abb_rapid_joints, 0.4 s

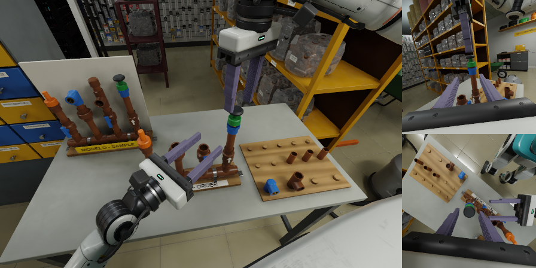R joints 109 53 -87 101 -75 105 -145, 442 -269 354, 0 0 -100, -27 96 0, 59. L joints 18 15 -52 112 -134 21 -20, 417 -172 260, 41 -91 1, -91 -41 0, 62. Torso joints 394. Base. Head -24 45. Camera 144 -33 606, 65 -29 -71, -41 -91 0
T_ROB_R: MoveAbsJ [109.4,53.0,-87.3,100.5,-74.9,105.5,-145.5], vmax, fine, tool0;
T_ROB_R: g_MoveTo 59.3;
T_ROB_L: MoveAbsJ [17.7,14.7,-51.6,112.1,-133.8,21.3,-20.5], vmax, fine, tool0;
T_ROB_L: g_MoveTo 62.5;
Set_torso [394.1];
Set_base [0.0,0.0,0.0];
Set_head [-23.9,45.1];

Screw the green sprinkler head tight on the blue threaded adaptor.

T_ROB_L: MoveAbsJ [24.1,7.8,-55.5,102.9,-130.5,20.7,-22.5], vmax, fine, tool0;
Set_base [-0.1,0.0,0.0];
Set_head [-23.8,45.0];
